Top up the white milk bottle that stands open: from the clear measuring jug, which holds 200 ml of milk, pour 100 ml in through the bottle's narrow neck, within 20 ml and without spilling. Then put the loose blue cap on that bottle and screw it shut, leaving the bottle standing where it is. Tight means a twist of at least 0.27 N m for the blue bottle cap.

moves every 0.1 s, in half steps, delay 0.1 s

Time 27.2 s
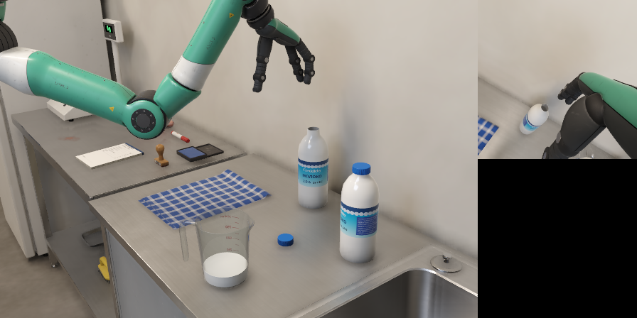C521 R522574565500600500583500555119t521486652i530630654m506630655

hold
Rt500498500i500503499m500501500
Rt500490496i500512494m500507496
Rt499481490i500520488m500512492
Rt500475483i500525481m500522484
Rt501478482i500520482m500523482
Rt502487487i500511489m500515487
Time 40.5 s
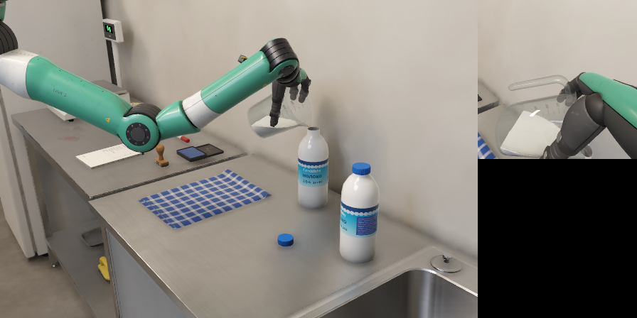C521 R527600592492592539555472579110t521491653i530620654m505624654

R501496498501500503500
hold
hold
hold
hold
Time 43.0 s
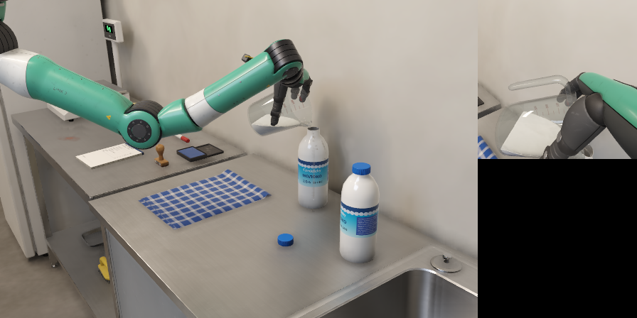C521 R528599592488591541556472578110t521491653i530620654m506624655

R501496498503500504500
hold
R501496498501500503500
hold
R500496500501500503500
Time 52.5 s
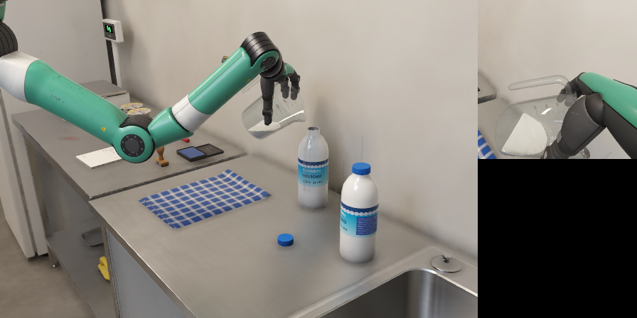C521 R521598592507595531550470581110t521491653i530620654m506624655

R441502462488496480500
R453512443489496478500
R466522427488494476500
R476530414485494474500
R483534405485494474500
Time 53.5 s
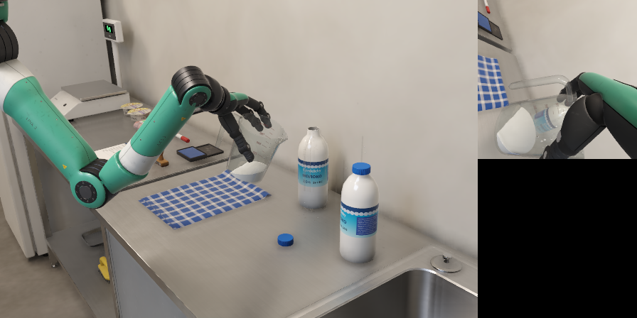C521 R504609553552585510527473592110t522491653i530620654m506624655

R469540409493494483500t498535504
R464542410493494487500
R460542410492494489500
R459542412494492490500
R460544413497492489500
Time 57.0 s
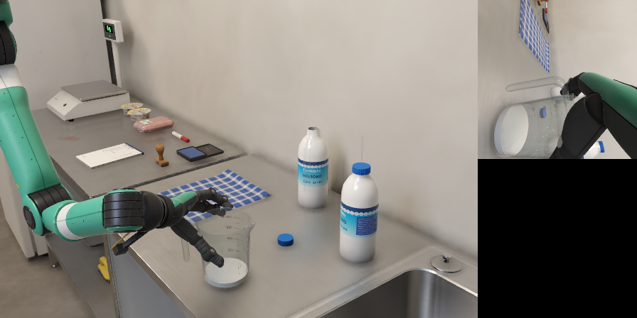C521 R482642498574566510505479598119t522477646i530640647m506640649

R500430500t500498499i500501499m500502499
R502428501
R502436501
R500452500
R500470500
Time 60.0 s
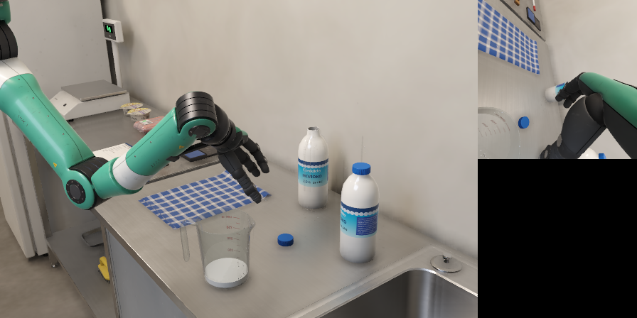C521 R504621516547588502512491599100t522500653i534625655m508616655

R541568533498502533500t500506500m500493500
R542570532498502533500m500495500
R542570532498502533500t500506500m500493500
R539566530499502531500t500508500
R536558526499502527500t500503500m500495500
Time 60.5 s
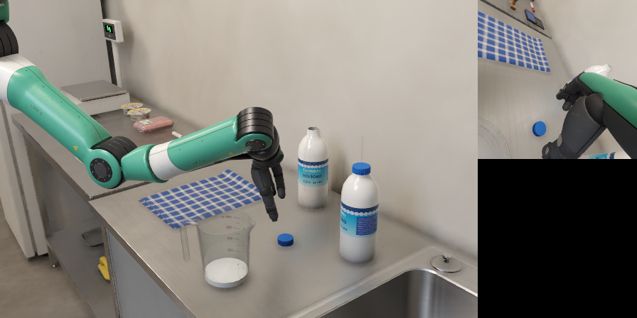C521 R515640525517599501515497599089t522508653i534628654m509607655

R526542519499502518500t500502500m500495500
R516526513499500511500t500502500
R507512504
hold
R500500500t500498500
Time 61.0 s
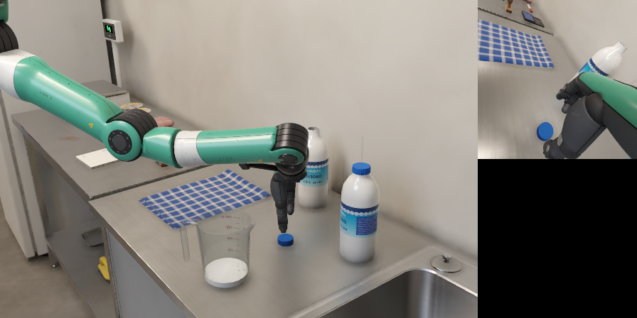C521 R520650530500600500515500599080t522513653i534628654m509601655

R500500500t500506499i500496501m500496499
Rt499500500i500498500m500499500
Rt500502500i500493500m500501500
Ri500490499m500502500
Ri500489500
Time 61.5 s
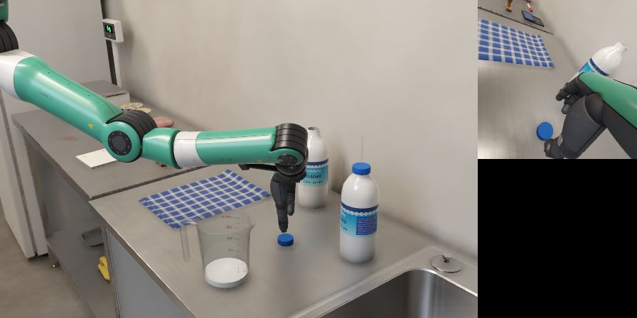C521 R520650530500600500516500599076t521515653i534624655m509599654

Ri500489500
Ri500488500
Ri500489500
Rt500504500i500499500m500497500
Rt501517498i500497500m500491499
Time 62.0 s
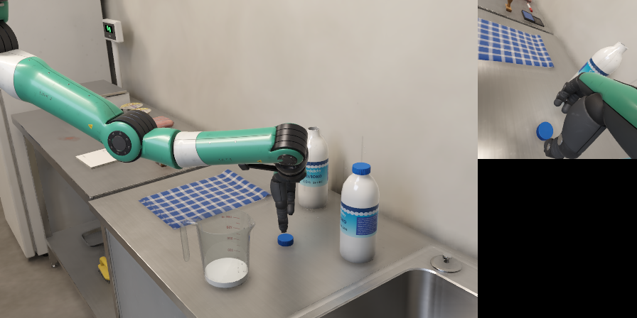C521 R520650530500600500516500599066t522516653i534604655m509600654

R500506500t500501500i500495500m500499500
R500518500t500501500i500495500m500499500
R500532500t500503500i500493500m500497500
R502542501t500498500i500499500m500500501
R502544501t500498500
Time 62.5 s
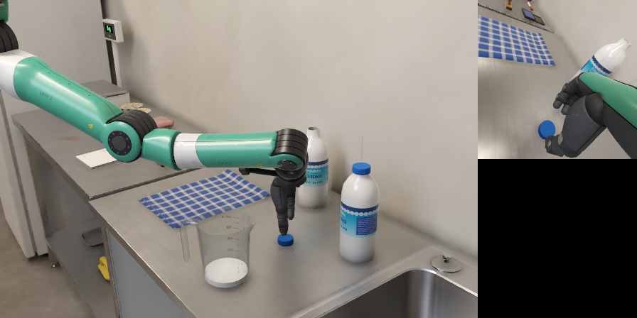C521 R520654530500600500516500599055t522522653i534599655m509596654

R500538500t499497500i500499499m500501500
R500528500t500501500i500498500m500498500
R500518500t500506500i500497500m500496499
R500510500t500501500i500500501m500499500
Rt500499500i500498500
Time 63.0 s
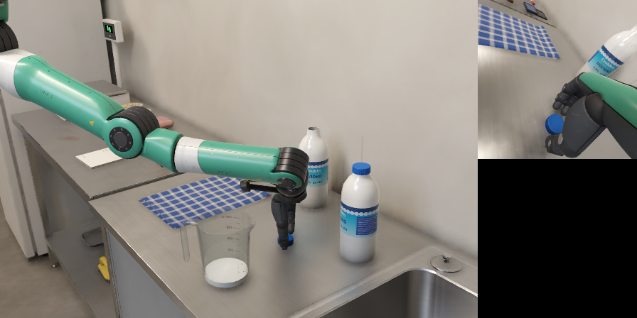C521 R520664530500600500516500599051t522523653i534596655m509594654

hold
Rt500502500i500496499m500497500
Rt500509500i500491500m500491500
Rt500511500i500488500m500488500
Rt500511500i500489500m500488500
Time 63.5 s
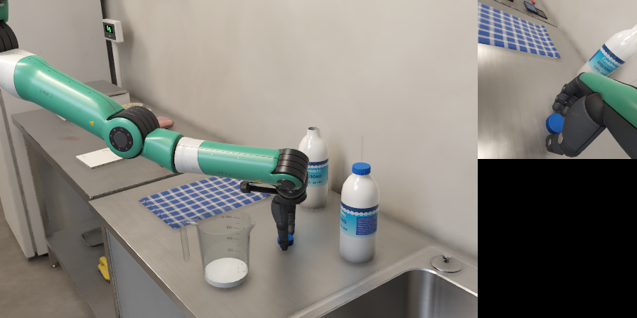C521 R520664530500600500516500599045t522525653i534592654m509590654

Rt500505500i500495500m500499500
Rt500500499i500499500m500499500
Rt501513496i499495498m499494497
Rt502525493i498488497m499487495
Rt503532490i498485496m499484494
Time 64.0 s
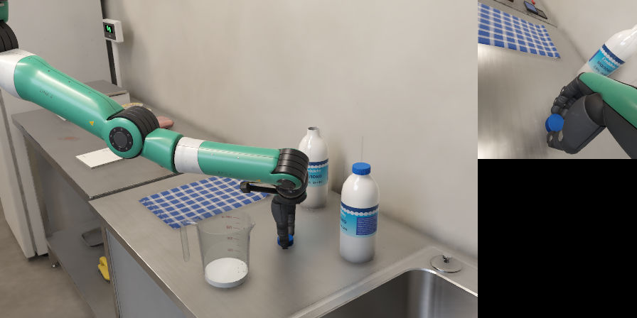C521 R520664530500600500516500599033t522530653i534584655m509584655

Ri498485496
Rt503531490i498484495m499483494
hold
hold
R500488500m500484494
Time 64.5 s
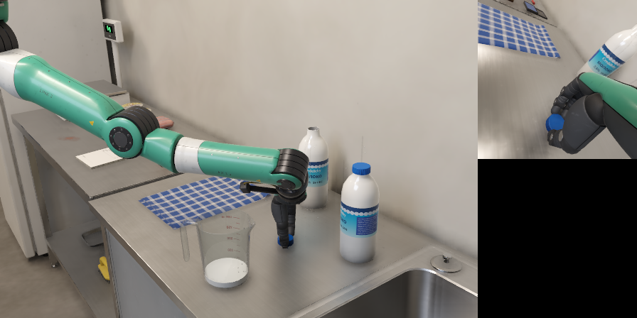C521 R520664530500600500516500599030t521532653i534582654m508583654

R500474500
R500454504
R503436511500502500500
R507422522499502497500
R508414532500502496500
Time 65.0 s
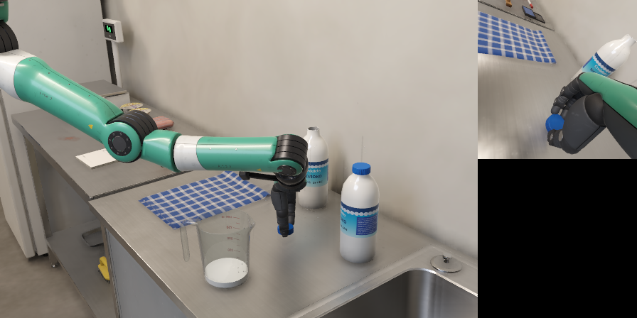C521 R521655531501600500516500599030t521532653i534582654m509583654

R511412542501502494500t503530490i498485496m500485494
R514412550500502491500
R516412554500504491500
R516412554502504492500
R522416557501502494500
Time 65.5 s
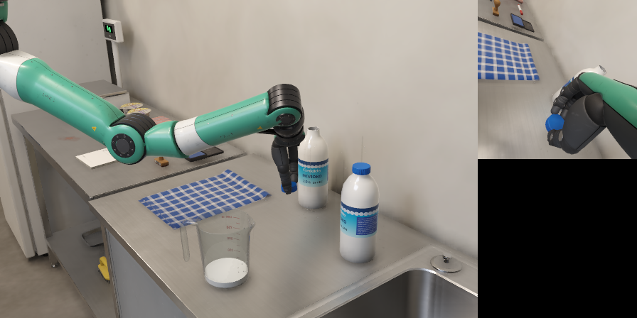C521 R524631543508600499519499598030t522532653i534582654m509583654

R528420558501502498500t503529491i498486496
R538426561501504503500
R546432563501504507500
R550440568502504510500t503528491
R549448565502504510500m499486495
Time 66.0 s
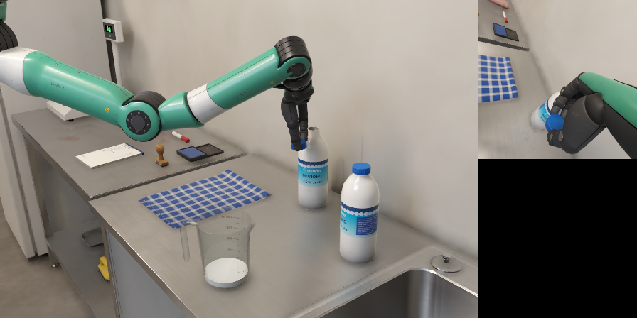C521 R533609560508600499522499598030t522532653i534582654m509583654

R541462563501502507500
R535476562502502505500i498487496
R525494554501502503500
R517504545
R512508533
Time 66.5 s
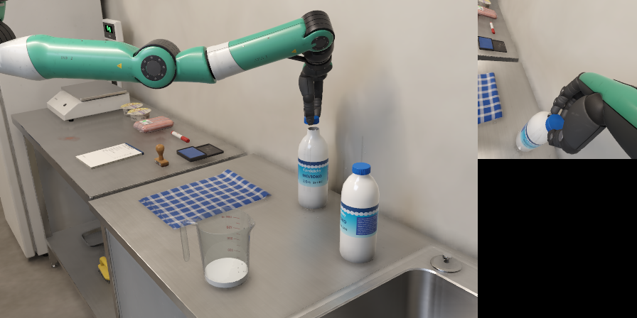C521 R543601577500600500524500597030t522532653i534582654m509583655

R509504521
R504502509
R503500504
hold
R500500500
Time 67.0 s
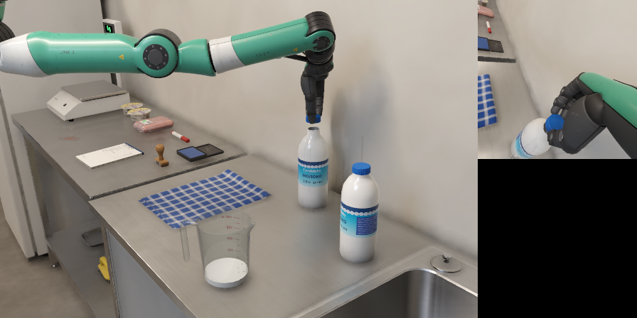C521 R545602582500600500524500597030t522532653i534582654m509583655

hold
hold
R500504500
R500512500
R500520500
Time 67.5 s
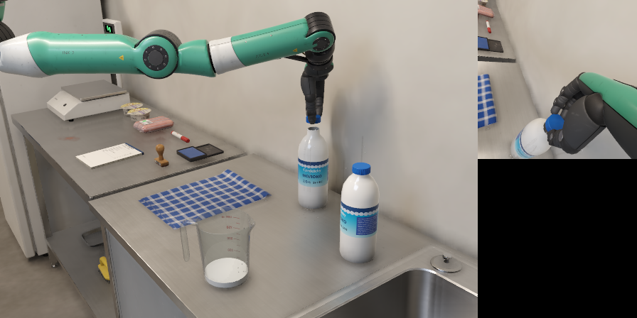C521 R545602582500600500524500597030t522532653i534582654m509583655

R500522500
R500522500
R500518500
R499516502
R499514502
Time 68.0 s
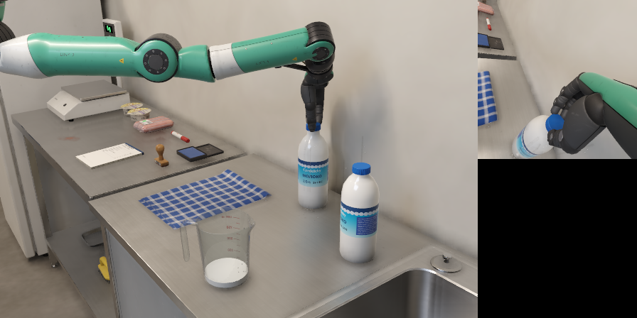C521 R545608582500600500524500597030t522532653i534582654m509583655

R500510500499500502500
R498508499
hold
hold
R497514501
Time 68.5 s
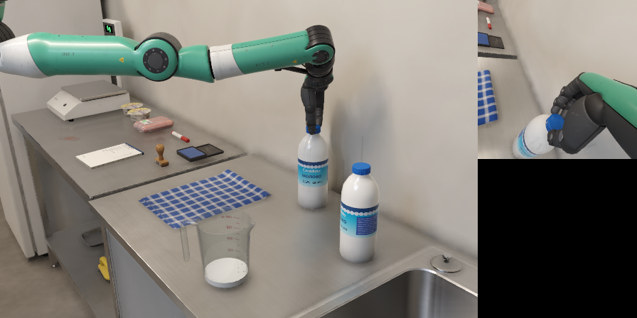C521 R545609582500600500524500597030t522532653i534582654m509583655

R497520501
R496524500501500503500
R496528500501502503500t502529491i498486496m499485494
R496528500499510502500t503531490i498485496
R496528500499520502500
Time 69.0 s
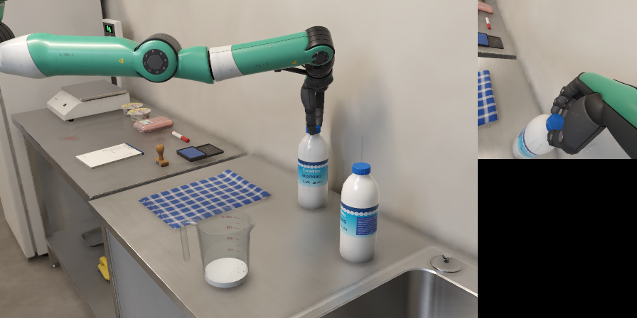C521 R545610582500600500525500597030t522532653i534582654m509582654

R497528501500534504500m500485494
R497528501500548504500
R496528500499556502500
R496530500499562502500
R497530501499566502500
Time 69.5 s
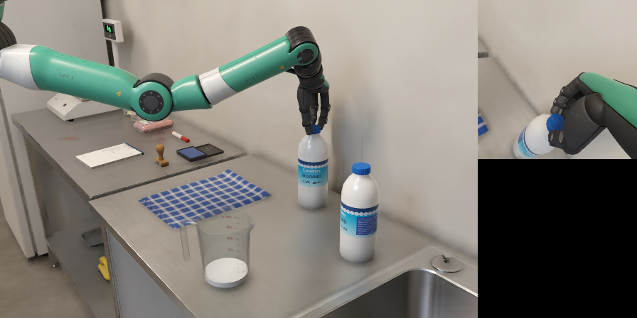C521 R544610582500600500557500582029t520532652i534582654m509583654

R496530500499566502500
R496530500498566504500
R497530501498568504500
R496530498498568504500
R496530500498566504500
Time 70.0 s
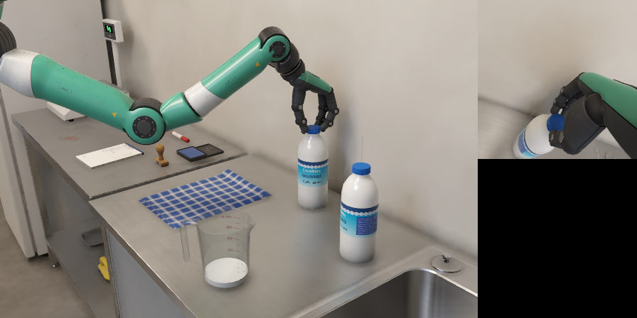C521 R544610583500600500594500533029t519532652i534582654m509583654

R496530500498566504500
R496530500498568504500
R496530500496568503500
R496530500496568503500
R496530500498568504500
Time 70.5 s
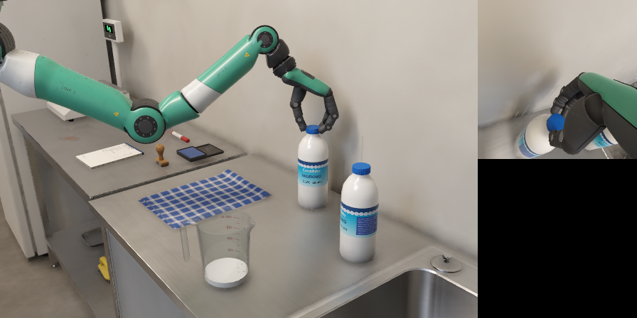C521 R545610583500600501596500471029t519532652i534582654m509583654

R496530500498568504500
R496530500496558503500
R496528500496540503500
R495528502498522504500
hold
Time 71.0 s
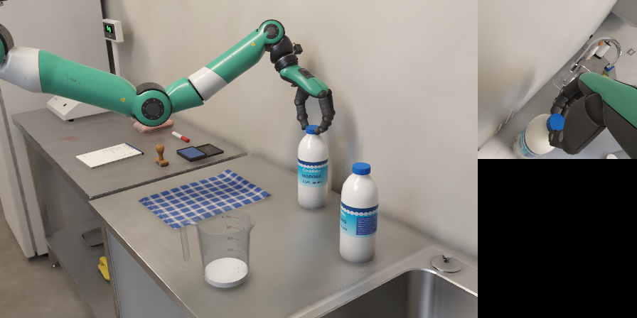C521 R545610583501600500567500426029t520532652i534582654m509583654

R496528500
R496528500498502504500
hold
hold
R496520500501500503500
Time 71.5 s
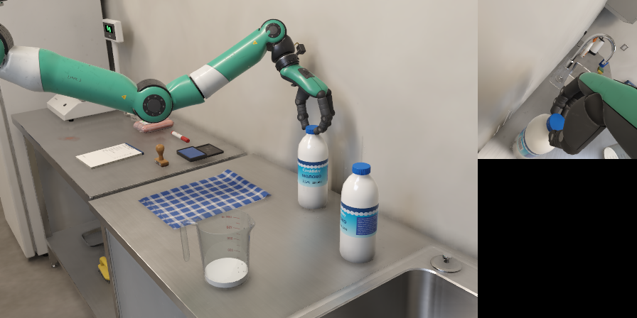C521 R545610583501600499564499423029t520532652i534582654m509583654

R497512501
R500504500
R500498500t503524493i498489497m499488496
R500498500500500500500t501508498i499496499m500496499
R500498500t500499500i500501500m500501500
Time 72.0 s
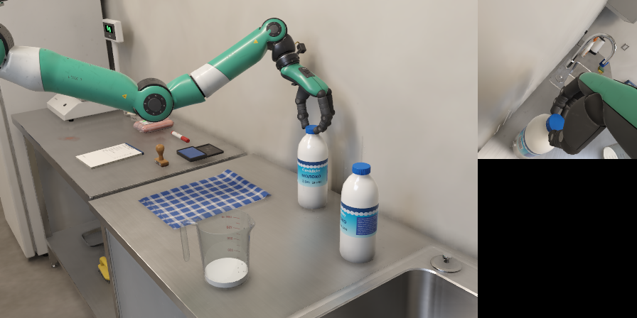C521 R545610583500600500564500423030t520532652i534582654m509583654

Rt500499500i500501500
Rt500499500i500502500m500502500
Rt500498500i500502500m500502500
Rt500495500i500506500m500506500
Rt501494500i499508500m500507500
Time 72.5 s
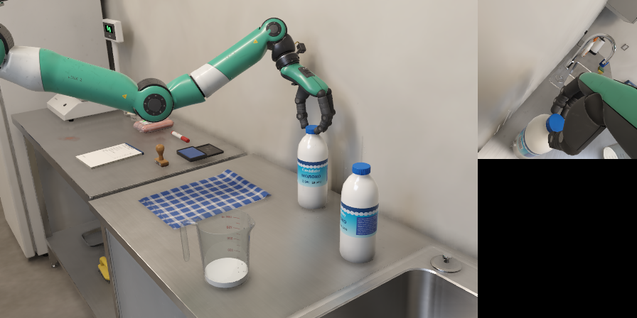C521 R545610583500600500564500423035t520530653i535585654m509586654

Ri499506500m500507500
Rm500502500
R500500500500498500500
R500500500500480500500t501500501m500498500
R498500499500458500500
